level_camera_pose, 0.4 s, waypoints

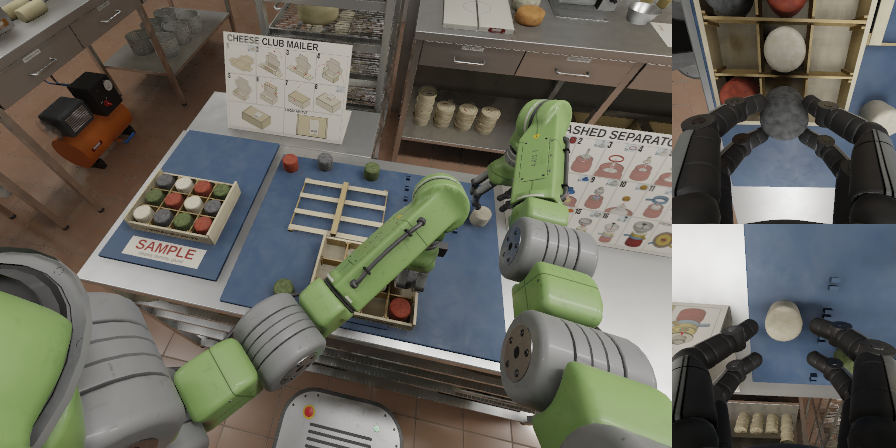R 403 643 503, 0 100 0, -99 0 12, 46, tips 19 -31 146, 18 31 147, -18 31 147, -18 -31 147. L 158 630 293, 0 100 0, 21 0 98, 31, tips 19 24 146, 18 -23 146, -18 -23 146, -18 23 146. Base. Head 12 56. Camera 745, 0 83 56, 100 0 0
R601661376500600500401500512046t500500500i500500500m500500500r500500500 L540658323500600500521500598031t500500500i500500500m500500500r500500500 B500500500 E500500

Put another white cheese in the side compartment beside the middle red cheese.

R601667375500600500401500512046 L540664323500600500521500598016t500496499i500506498m500505499r500494498 E501500
